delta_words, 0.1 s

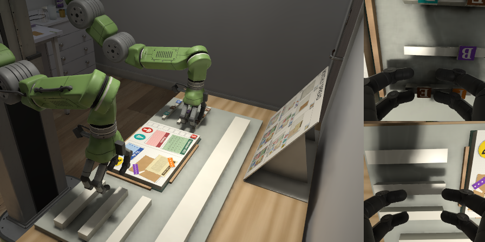R -160 553 584, 0 100 0, 43 0 90, 47, tips 18 -31 131, 18 32 131, -18 32 130, -18 -31 131. L 70 631 1000, 0 100 0, 42 0 91, 28, tips 19 22 130, 18 -22 131, -18 -22 130, -18 22 130. Base. Camera 657, 2 53 85, 100 -5 0

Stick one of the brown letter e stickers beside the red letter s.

R right 0 open 1t500500499i500500500m500500500r500500500 L right 0 tipaway 0 close 5t500495500i500505500m500505500r500495500 B500500500
